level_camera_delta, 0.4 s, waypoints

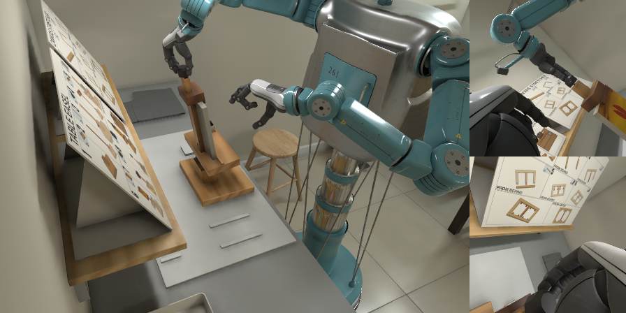R -129 436 987, 19 98 8, -79 10 61, 29, tips 14 23 124, 21 67 125, 4 68 125. L 48 459 801, -50 82 29, 71 57 -41, 48, tips 15 -4 124, 15 -89 125, 6 -44 74. Camera 895, 3 60 80, 100 -5 0

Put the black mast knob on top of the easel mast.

R499502503513566506485t503510498i500494498m500497499 L500499500500500500499t500500500i501500500m500500501
